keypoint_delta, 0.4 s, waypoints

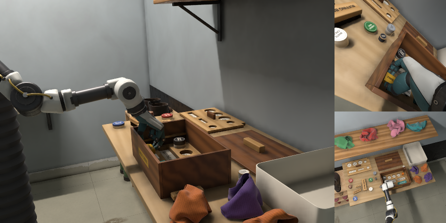R -91 432 1090, -19 98 -5, 92 20 33, 24, tips 15 28 124, 24 67 125, 6 67 125, -10 43 56, -22 42 51. Base. Camera 476, -2 27 96, 100 6 0

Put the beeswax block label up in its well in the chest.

R499502502514504503487498493t500503499i500498500m500498499r500500500l500500500 B499500500
